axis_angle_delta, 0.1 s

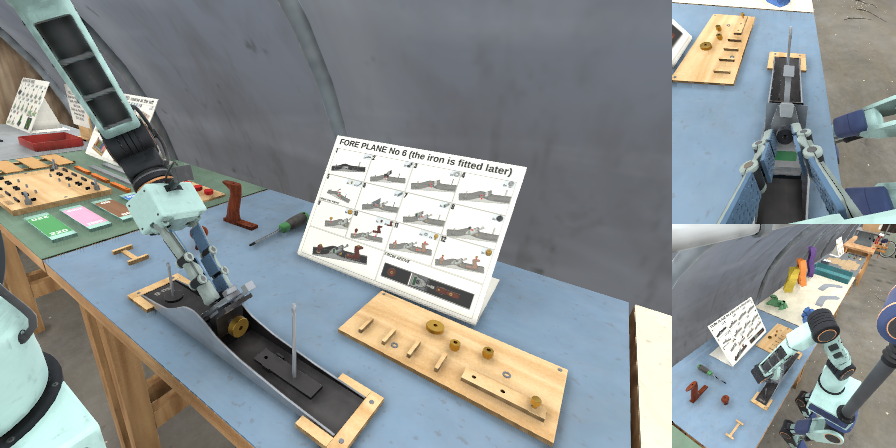R 329 59 88, 0 -70 -71, -95 -23 23, 24. Base. Camera 43 -379 423, 74 53 -41, 59 -80 4

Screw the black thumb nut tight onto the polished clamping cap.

position: 0.0 0.0 -0.1; rotation: -0.02 0.68 0.73 6.4
